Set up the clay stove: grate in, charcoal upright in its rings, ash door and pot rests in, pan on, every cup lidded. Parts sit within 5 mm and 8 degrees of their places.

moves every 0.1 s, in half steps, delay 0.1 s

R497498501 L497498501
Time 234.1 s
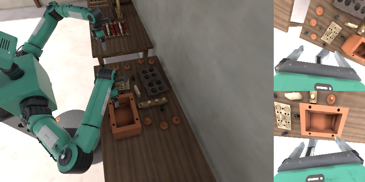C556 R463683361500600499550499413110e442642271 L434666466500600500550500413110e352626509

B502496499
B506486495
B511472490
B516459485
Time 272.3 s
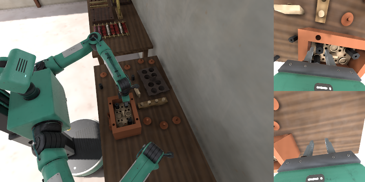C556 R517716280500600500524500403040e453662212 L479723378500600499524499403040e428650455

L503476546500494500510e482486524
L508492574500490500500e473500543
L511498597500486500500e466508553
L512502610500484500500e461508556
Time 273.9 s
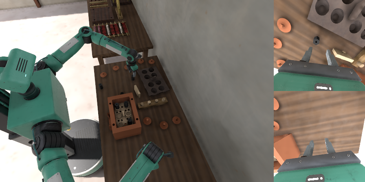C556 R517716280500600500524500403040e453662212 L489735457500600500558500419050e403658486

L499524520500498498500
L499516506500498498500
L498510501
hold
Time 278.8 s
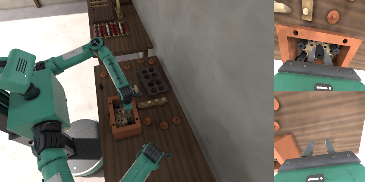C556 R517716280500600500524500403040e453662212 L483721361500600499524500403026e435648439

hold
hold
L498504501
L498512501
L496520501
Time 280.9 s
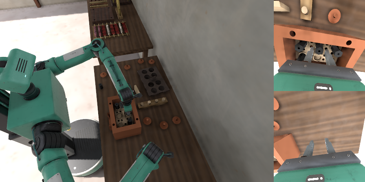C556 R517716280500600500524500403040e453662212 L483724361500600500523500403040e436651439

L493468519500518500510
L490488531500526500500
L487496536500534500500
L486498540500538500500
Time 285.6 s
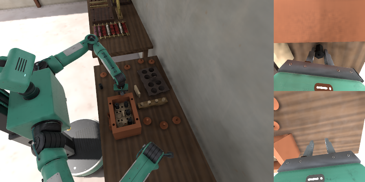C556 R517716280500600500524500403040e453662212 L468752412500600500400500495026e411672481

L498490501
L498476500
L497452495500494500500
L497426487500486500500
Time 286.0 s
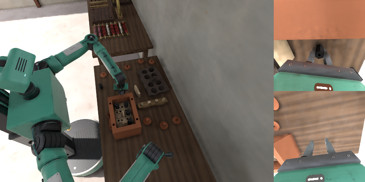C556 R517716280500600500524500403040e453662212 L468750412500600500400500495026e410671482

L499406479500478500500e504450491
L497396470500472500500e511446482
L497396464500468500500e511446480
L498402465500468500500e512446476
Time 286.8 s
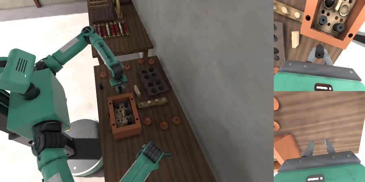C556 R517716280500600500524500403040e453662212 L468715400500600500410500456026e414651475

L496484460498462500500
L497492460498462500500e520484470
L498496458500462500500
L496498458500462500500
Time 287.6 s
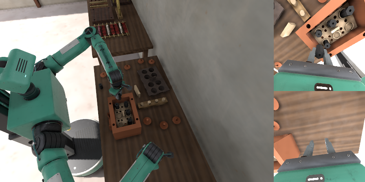C556 R517716280500600500524500403040e453662212 L467711381500600500449500414026e422645462

L496498458500462500500
L497498460500462500500
L497498460500462498500
L497498460499462498500
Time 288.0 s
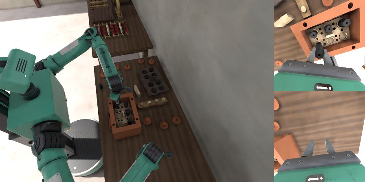C556 R517716280500600500524500403040e453662212 L467711372500600500476500403026e426641454

L496498460498462500500
L496500458500462500500
L497506460500464500500e516492459
L496516466500468500500e513494464
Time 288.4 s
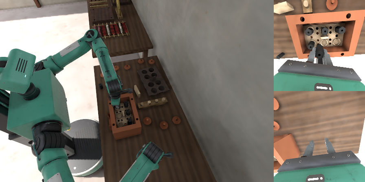C556 R517716280500600500524500403040e453662212 L467711363500600500504500400026e429639447

L496526476498476500500
L497536487498486500500
L497534495500494500500
L498526500
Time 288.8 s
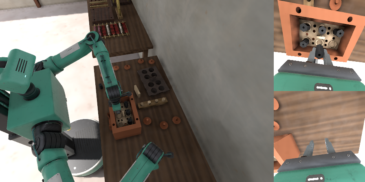C556 R517716280500600500524500403040e453662212 L467717357500600500522500403026e432640441

L498516500
L498508500
L496504501
hold
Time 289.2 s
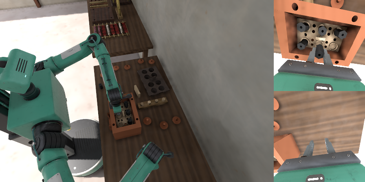C556 R517716280500600500524500403040e453662212 L467721357500600500523501403026e433642440

L498498501
hold
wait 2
L498508501
L498518501
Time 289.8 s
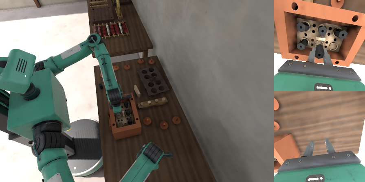C556 R517716280500600500524500403040e453662212 L467722357500600500523500403026e433642440

L496524499
L496528499
L498526501
L498520501
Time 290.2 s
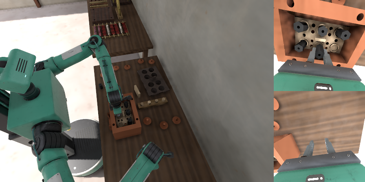C556 R517716280500600500524500403040e453662212 L467728357500600501523501403026e434646440

L498516501e503504495
L498514501500500500514e503504495
L498506501
hold
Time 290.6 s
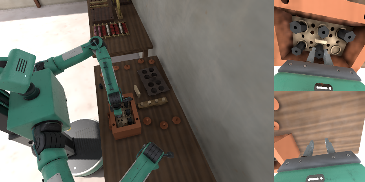C556 R517716280500600500524500403040e453662212 L467731357500600501523501403039e435647439

hold
hold
L498486501
L498468501
L498448501
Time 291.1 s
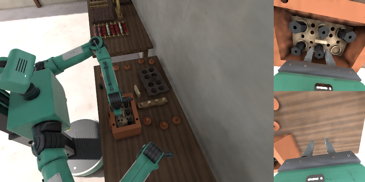C556 R517716280500600500524500403040e453662212 L467729357500600500523501403040e434646440

L495438503
L487450517500498498500
L477474535500496500510
L462488561500492500500e470486556
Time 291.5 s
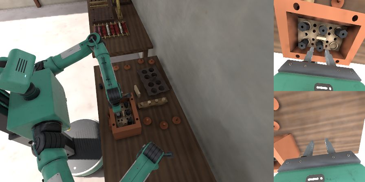C556 R517716280500600500524500403040e453662212 L465719360500600501524501403042e430641444

L449496580500490500500e457484574
L442498591498490500500e446486584
L440498594500490500500
L440498594500490500500
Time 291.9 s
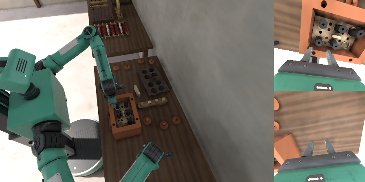C556 R517716280500600500524500403040e453662212 L457718374501600500530500405050e422638457

L442500593500490502500
L442506595500492502500e425504578
L442514593502492500500
L441524590502490500500
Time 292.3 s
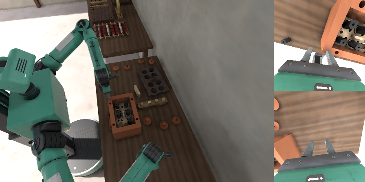C556 R517716280500600500524500403040e453662212 L444719394500600500536499407050e407638476

L443534589500490500500
L445538589500490500500e414532563
L445540587500490500500e410530556
L446538586502492500500
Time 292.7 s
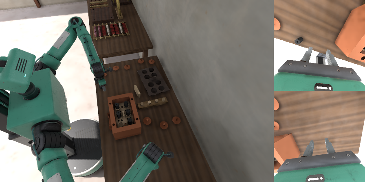C556 R517716281500600500524500403040e453662212 L431727416501600500544499410050e383645494

L446538584502492500500
L454536571500492500500
L464532553500494500500
L480526532
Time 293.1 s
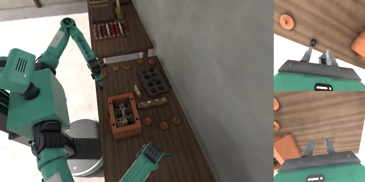C556 R517716280500600500524500403040e453662212 L422734431501600499549499413050e367651501

L490522514
L497516503
L498510501
hold
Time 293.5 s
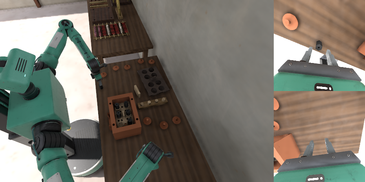C556 R517716280500600500524500403040e453662212 L419739435501600500550499413050e362655503

L498500500
hold
hold
hold
hold
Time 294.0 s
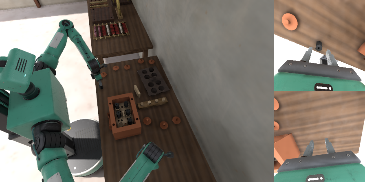C556 R517716280500600500524500403040e453662212 L419740435501600500550500413050e363656503

L496512501e507498498
L496526501500500502500
L498538501
L498546501
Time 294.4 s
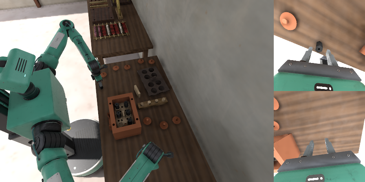C556 R517716280500600500524500403040e453662212 L419744435500600500550500413050e364656503

L498542501e512536501
L498532500e505540503
L496516499e499526504
hold
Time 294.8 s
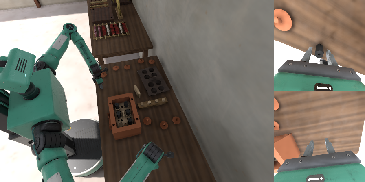C556 R517716281500600500524500403040e453662212 L419752435499600500550500413050e366663504

hold
L500498502500500500464
hold
hold
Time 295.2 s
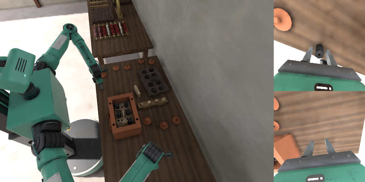C556 R517716280500600500524500403040e453662212 L419752436500600500550500413035e366664504

L498500500
L498498500
L499486498
L501470496
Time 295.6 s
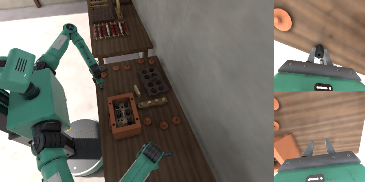C556 R517716280500600500524500403040e453662212 L419752436499600500550500413026e366664504

L509450480
L520436462500502500500
L531430442500506500500e566454473
L538432429500506500500
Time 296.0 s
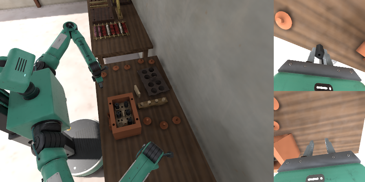C556 R517716281500600500524500403040e453662212 L423739428500600500548500412026e373656501

L542434424500506500500
L540436423500506500500
L539436425498506500500e575454448
L540434423498508500500
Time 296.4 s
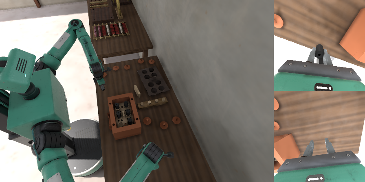C556 R517716280500600500524500403040e453662212 L431727413499600500545501410026e387649494

L542436424500508500500
L542442422500506500500
L545454418499506498500
L546468413499508498500e570478425
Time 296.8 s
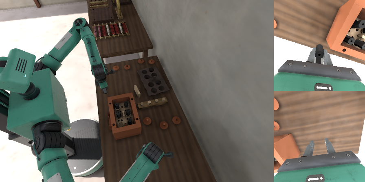C556 R517716280500600500524500403040e453662212 L441714396499600500540501408026e402640481

L547484409500508500500e574486417
L550494407500508500500e573496415
L550498407498508500500e567504413
L552498408499508498500
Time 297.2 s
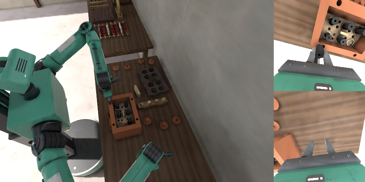C556 R517716280500600500524500403040e453662212 L453711374499600500534501406026e421636459

L550498407499508498500
L550498407499508498500
L550500407499508498500e546514406
L549502411500508498500e538510406
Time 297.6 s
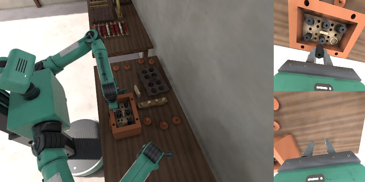C556 R517716280500600500524500403040e453662212 L463711356499600500529500404026e430638444

L539512425500506498500
L528526447499504498500
L515534473
L506536493500502500500
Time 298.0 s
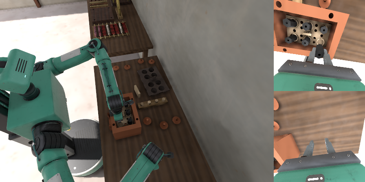C556 R517716280500600500524500403040e453662212 L471716340500600500525500403026e437643426

L500530500
L498520500
L498510501
L498506501
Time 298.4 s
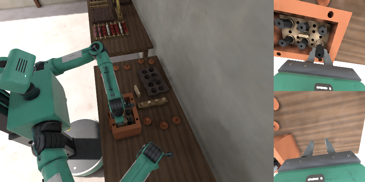C556 R517716280500600500524500403040e453662212 L471721340499600500524500403026e438646425

hold
hold
hold
L496508501
L496518501
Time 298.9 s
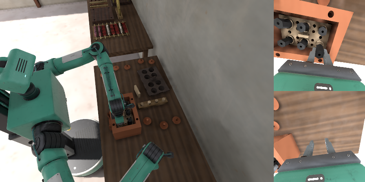C556 R517716280500600500524500403040e453662212 L471722340499600500524501403026e439647425

L496526501
L496528501e503510495
L498526501e503510495
L498522501
